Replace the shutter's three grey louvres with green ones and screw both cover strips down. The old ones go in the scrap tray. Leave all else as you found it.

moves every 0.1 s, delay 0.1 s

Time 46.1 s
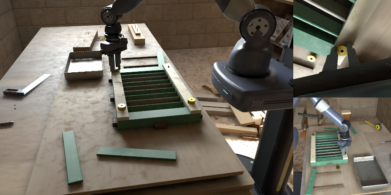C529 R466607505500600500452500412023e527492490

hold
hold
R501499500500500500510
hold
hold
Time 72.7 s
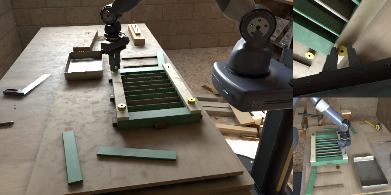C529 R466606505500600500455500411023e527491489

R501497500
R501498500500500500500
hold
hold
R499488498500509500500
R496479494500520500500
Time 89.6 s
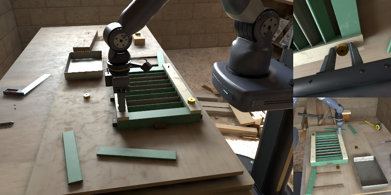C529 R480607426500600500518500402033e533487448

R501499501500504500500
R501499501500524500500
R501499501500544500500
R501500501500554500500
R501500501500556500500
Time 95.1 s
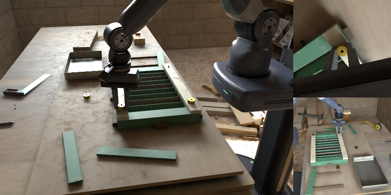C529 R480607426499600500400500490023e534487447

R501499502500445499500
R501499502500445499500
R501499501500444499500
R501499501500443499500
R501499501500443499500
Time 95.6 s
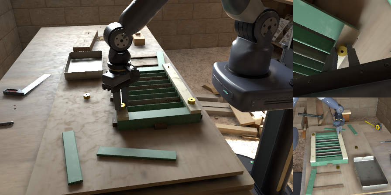C529 R480607426499600500459500409023e534486447

R501499501500448499500
R501499501500467499500
hold
hold
R501499501500500500500
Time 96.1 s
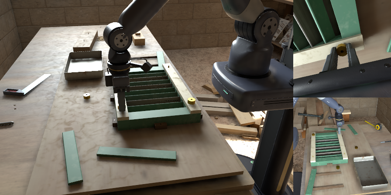C529 R480607426500600500518500402023e534487448

hold
hold
R501499501500500500510
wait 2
R500499501
R500499501500504500500
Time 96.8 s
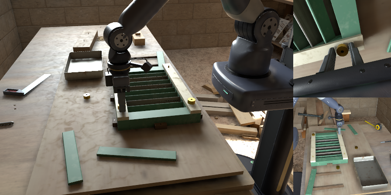C529 R480607426500600500518500402033e534486448

R501499501500523500500
R501499501500544500500
R501499501500554500500
R501499501500556500500
R501500500500557500500
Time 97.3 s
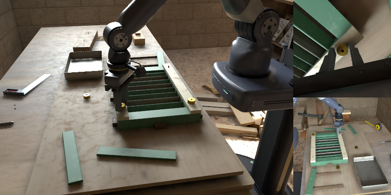C529 R480607427500600500446500416033e534486448

R500500500500556500500
R500499501500555500500
R501499501501555500500
R501499501501556500500
R501499500500556500500
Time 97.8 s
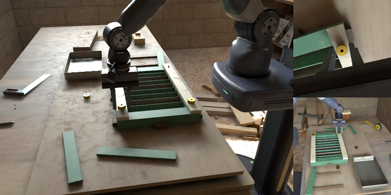C529 R480607426500600500400500505033e533487448

R501499501500555500500
R501499501500555500500
R501500501500555501500
R501500501501555500500
R500499500500556500500
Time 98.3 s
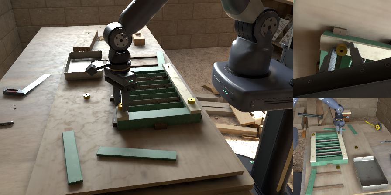C529 R480607427500600500454500589033e534487448

R500499500500557500500
R501499501500557500500
R501499501500556500500
R501499501500555500500
R501499501501555500500
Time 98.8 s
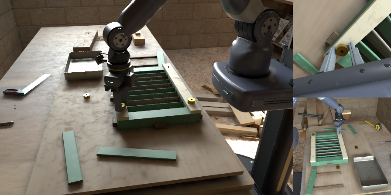C529 R480607426500600500554500584033e533487448

R501499501501557500500
R501500500500556501500
R500500501500557501500
R501499501500557500500
R501499501500555500500
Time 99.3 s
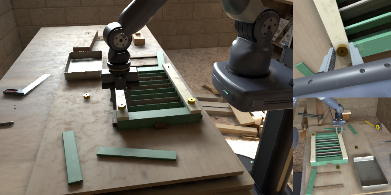C529 R480607427500600500600500494033e533487448

R501499500500551500500
R500499500500532500500
R500499501500512500500
hold
R501500501500500501467
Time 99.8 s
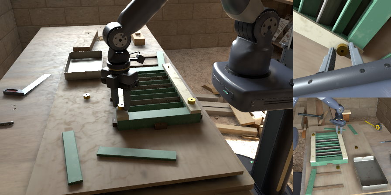C529 R480607426501600500585499447033e533487448

hold
hold
hold
R500499501500496500500
R500499501500477500500
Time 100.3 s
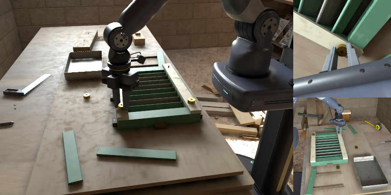C529 R480607426500600500586500449023e533487448

R500499501500456500500
R501499501500446500500
R501499501500444500500
R501499501500445500500
R501499501500444500500
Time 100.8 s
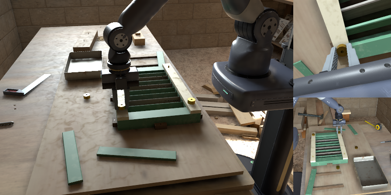C529 R480607426500600500596500529023e534486448

R501499501500443499500
R501499501500444499500
R501499501500444500500
R502499501500444500500
R502499501500444499500
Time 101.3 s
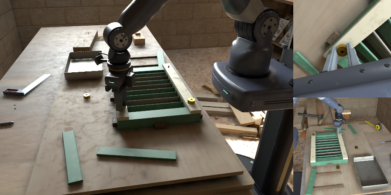C529 R480607426499600500511500599023e534486448

R502499501500444499500
R502499501500443499500
R502499502500444499500
R501499502500444499500
R501499502500443499500
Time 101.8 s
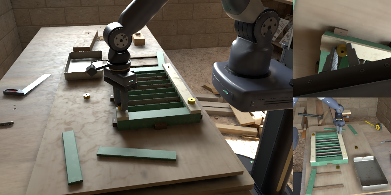C529 R480607426500600500419500559023e534486447

R501499502500444499500
R501499502500443500500
R501499502500444500500
R501499502500445499500
R501499502500444499500
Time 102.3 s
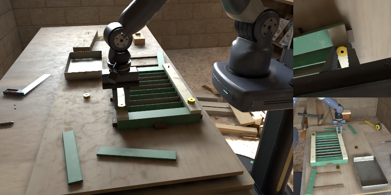C529 R480607426500600500408500461023e534486448

R501499502500443500500
R500499502500444500500
R500499502500444499500
R500499502500444500500
R500499502500449500500
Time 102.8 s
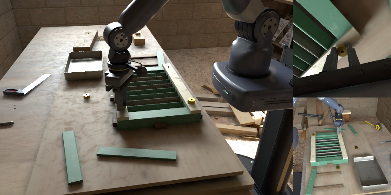C529 R480607426500600500489500401023e534486448

R500499501500468500500
R500499501500488500500
hold
hold
R500499501500500500510
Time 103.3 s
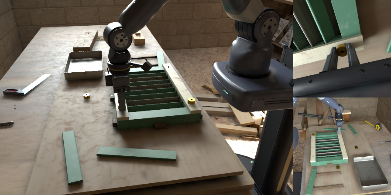C529 R480607426500600500518500402023e534486448

hold
hold
R501499501
R501499501500504500500
R501499501500522500500
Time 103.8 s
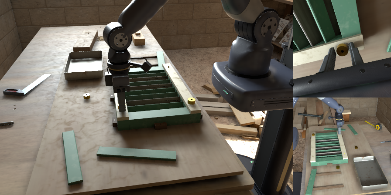C529 R480607426500600500516500401033e534486448

R501499501500541500500
R501499501500550500500
R501499500500551500500
R501499500500551500500
R500499501500551500500
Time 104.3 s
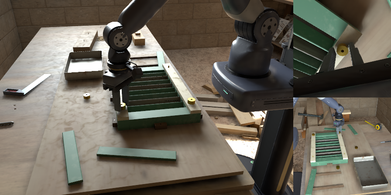C529 R480607426500600500434500425033e534486448

R500500501501552500500
R501500501501552500500
R501499500500552501500
R501499501500551501500
R501499501500552500500
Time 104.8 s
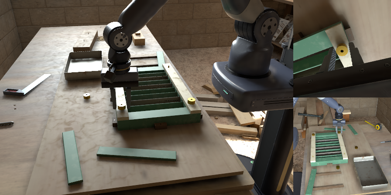C529 R480607426500600500401500511033e534486448

R501499501500552500500
R500499501500552500500
R500499500500553500500
R501500500500551500500
R501500501500551500500
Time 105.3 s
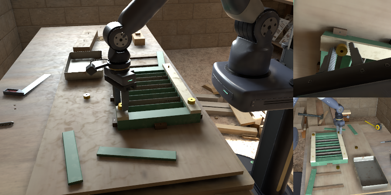C529 R480607426500600500453500588033e534486448

R501499501500552500500
R501499501500551500500
R501499501500552500500
R501499501500551500500
R501499501500552500500
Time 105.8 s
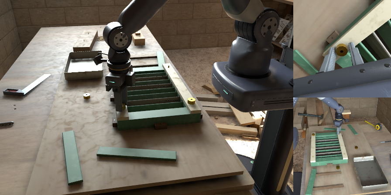C529 R480607427500600500546500589033e534486448

R501499500501552500500
R500500500501551500500
R500500500500548501500
R501499501500530501500
R501499501500511500500
